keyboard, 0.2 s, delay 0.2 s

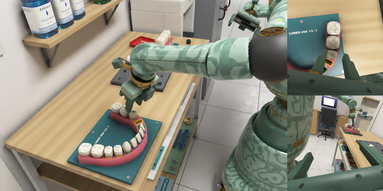R 413 453 1028, -49 10 -87, -82 -41 41, 110. L -64 491 589, -26 93 24, 69 1 72, 36. Camera 589, -4 61 79, 100 7 0

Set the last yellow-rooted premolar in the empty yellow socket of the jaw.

L> d17 f3 w41 q3
